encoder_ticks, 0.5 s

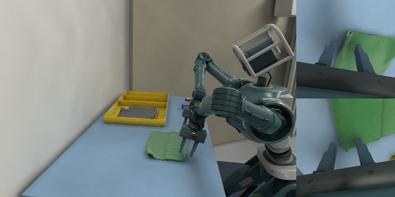R joints 129 29 -127 134 -89 57 8, 345 -110 44, 22 0 -97, 97 0 22, 40. L joints 123 43 -124 137 85 -67 -1, 352 157 45, 24 1 -97, 97 -1 24, 40. Torso joints 266. Base. Camera 383 1144 555, 15 -95 -26, -99 -16 2
3515,2374,600,3572,1035,2701,2135,40,3451,2539,640,3602,3018,1291,2041,40,266,0,0,2048

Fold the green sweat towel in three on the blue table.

3537,2404,641,3532,1160,2745,2029,40,3480,2547,679,3559,3141,1253,1958,40,266,0,0,2048
